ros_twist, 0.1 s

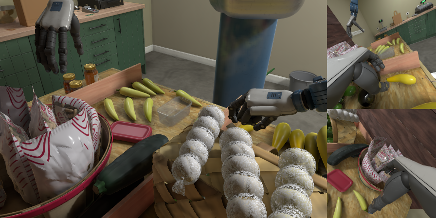R 474 -686 1154, 0 0 -100, 100 0 0, 136, tips 21 -15 175, 30 148 177, 6 149 178, -18 150 173, -40 147 146. L 496 -73 948, -30 -24 -92, 25 92 -32, 55, tips 21 -28 177, 33 -105 178, 9 -105 178, -15 -57 94, -30 -56 85. Camera 1270 -272 1467, -84 -11 -53, -11 99 -2

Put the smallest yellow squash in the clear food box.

right_twist: {linear: {x: 0.000, y: 0.000, z: 0.000}, angular: {x: 0.00, y: 0.00, z: 0.00}}
right_gripper: {position: 0.136}
right_thumb: {thumb_x: 0.000, thumb_y: 0.000, thumb_z: 0.000}
right_index: {index_x: 0.000, index_y: 0.000, index_z: 0.000}
right_middle: {middle_x: 0.000, middle_y: 0.000, middle_z: 0.000}
right_ring: {ring_x: 0.000, ring_y: 0.000, ring_z: 0.000}
right_little: {little_x: 0.000, little_y: 0.000, little_z: 0.000}
left_twist: {linear: {x: -0.010, y: 0.003, z: -0.040}, angular: {x: -0.09, y: 0.00, z: -0.27}}
left_gripper: {position: 0.055}
left_thumb: {thumb_x: 0.000, thumb_y: 0.000, thumb_z: 0.000}
left_index: {index_x: 0.000, index_y: 0.000, index_z: 0.000}
left_middle: {middle_x: 0.000, middle_y: 0.000, middle_z: 0.000}
left_ring: {ring_x: 0.000, ring_y: 0.000, ring_z: 0.000}
left_little: {little_x: 0.000, little_y: 0.000, little_z: 0.000}
